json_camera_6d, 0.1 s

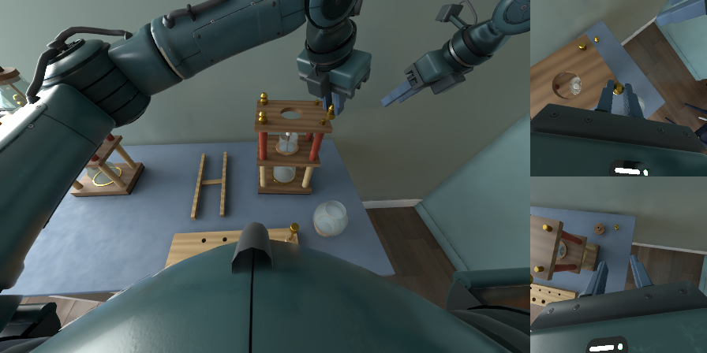R 322 -193 437, -20 20 96, 92 -30 26, 40. L 147 -154 383, 37 31 88, 67 57 -48, 18. Base. Head -3 50. Camera 534, 0 -64 -77
{"right": {"position": [0.322, -0.193, 0.437], "rotation": [-0.342, -0.931, 0.125, 0.918, -0.303, 0.257], "gripper": 0.040}, "left": {"position": [0.147, -0.154, 0.383], "rotation": [0.644, -0.765, -0.008, 0.668, 0.567, -0.482], "gripper": 0.018}, "base": [0.000, 0.000, 0.000], "head": [-0.051, 0.873]}

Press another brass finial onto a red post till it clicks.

{"right": {"position": [0.322, -0.193, 0.437], "rotation": [-0.342, -0.931, 0.125, 0.918, -0.303, 0.257], "gripper": 0.040}, "left": {"position": [0.143, -0.169, 0.388], "rotation": [0.629, -0.777, -0.004, 0.687, 0.558, -0.466], "gripper": 0.013}, "base": [0.000, 0.000, 0.000], "head": [-0.050, 0.873]}
